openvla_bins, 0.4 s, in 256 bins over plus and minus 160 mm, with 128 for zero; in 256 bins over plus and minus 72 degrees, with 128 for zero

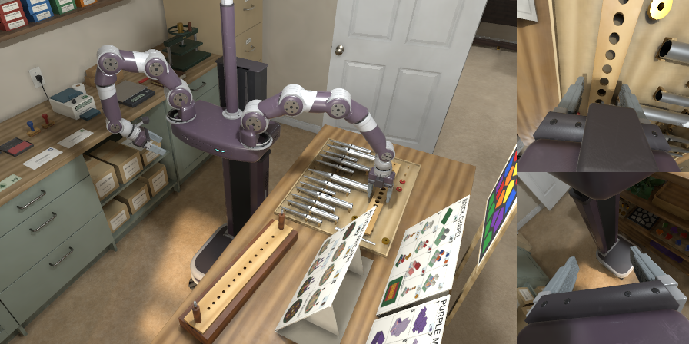R -441 -119 1717, 69 36 62, 34 60 -73, 94. L 501 100 1582, 8 80 60, -87 -24 43, 66. Base. Camera 1147, 0 -77 -63

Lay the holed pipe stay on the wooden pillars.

128 128 128 128 128 128 255 128 146 144 128 128 128 180 128 128 128
